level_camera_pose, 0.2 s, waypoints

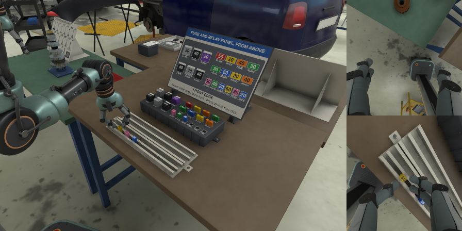R -204 525 665, 12 98 13, 96 -15 23, 21, tips 0 -20 146, 12 19 147, -12 18 147. L -729 358 994, 0 100 0, 96 0 -29, 126, tips 0 75 145, 12 -74 147, -12 -74 147. Base. Camera 1442, 1 59 81, 100 -1 0
R449631416512598513596485523021t500500500i500500500m500500500 L318590499500600500596500471126t500500500i500500500m500500500 B500500500

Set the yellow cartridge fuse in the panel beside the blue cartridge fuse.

R449635416511599513596486524021i500501500
